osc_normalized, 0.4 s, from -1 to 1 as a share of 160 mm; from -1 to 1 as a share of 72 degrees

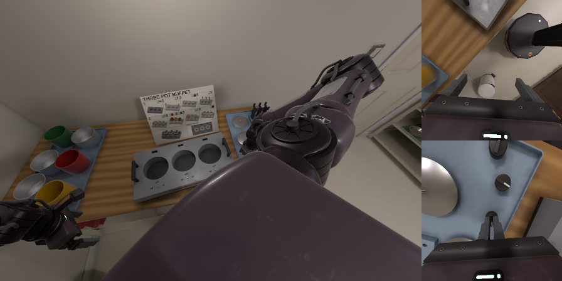R 196 -493 35, 0 0 -100, 28 96 0, 7. L 435 193 215, 0 -1 -100, -100 -1 0, 110. Base. Head -49 55. Camera 101 -57 763, 37 -43 -82, -76 -65 0

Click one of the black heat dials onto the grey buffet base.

[0.002, -0.002, 0.076, 0.000, 0.000, 0.000, 1.00, 0.000, 0.000, 0.000, 0.000, 0.000, 0.000, -1.00, 0.000, 0.000, 0.000, 0.000, 0.000]
